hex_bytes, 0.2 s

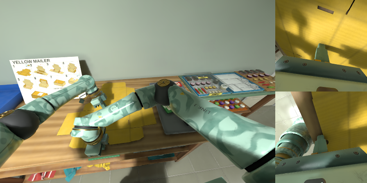R -171 502 147, 0 100 0, -6 0 100, 0. L -204 499 365, 35 92 -19, -13 25 96, 0. Base. Head -13 42. Camera 516, 0 67 74, 100 0 0

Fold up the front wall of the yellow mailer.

8058077F980B7FF807FF0800800800800800800FF0800800800800800
